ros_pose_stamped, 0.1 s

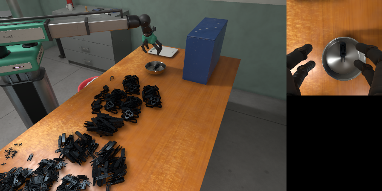R 54 933 145, -27 29 -92, 72 70 1, 79, tips 18 -48 147, 18 47 147, -18 47 147, -18 -47 147. Camera 1225 550 698, -77 20 -61, 28 96 -4
pose: {position: {x: 0.0543, y: 0.9330, z: 0.1450}, orientation: {x: -0.381, y: -0.902, z: -0.083, w: 0.183}}
gripper: {position: 0.0788}
thumb: {thumb_x: 0.0184, thumb_y: -0.0475, thumb_z: 0.1466}
index: {index_x: 0.0184, index_y: 0.0472, index_z: 0.1466}
middle: {middle_x: -0.0184, middle_y: 0.0473, middle_z: 0.1467}
ring: {ring_x: -0.0184, ring_y: -0.0471, ring_z: 0.1466}

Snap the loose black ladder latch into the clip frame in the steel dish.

pose: {position: {x: 0.0541, y: 0.9129, z: 0.1449}, orientation: {x: -0.381, y: -0.902, z: -0.083, w: 0.183}}
gripper: {position: 0.0791}
thumb: {thumb_x: 0.0184, thumb_y: -0.0478, thumb_z: 0.1466}
index: {index_x: 0.0184, index_y: 0.0473, index_z: 0.1467}
middle: {middle_x: -0.0184, middle_y: 0.0492, middle_z: 0.1467}
ring: {ring_x: -0.0184, ring_y: -0.0481, ring_z: 0.1466}
